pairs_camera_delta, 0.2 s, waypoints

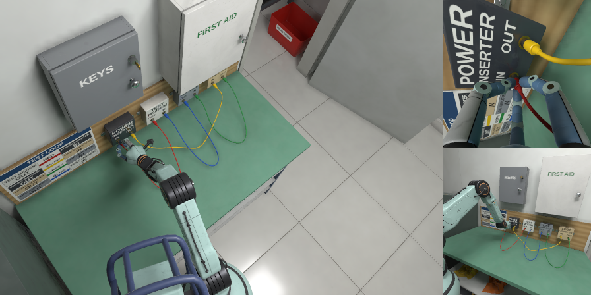R -457 -14 1680, -72 -46 53, -6 79 61, 9, tips 0 -11 145, 12 6 145, -11 7 146. Base. Camera 1677, 13 -44 -89

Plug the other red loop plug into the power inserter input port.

position x=+1 y=+1 z=-1 grip=+7 thumb thumb_x=+0 thumb_y=+18 thumb_z=-10 index index_x=-22 index_y=-12 index_z=-16 middle middle_x=+23 middle_y=-14 middle_z=-17
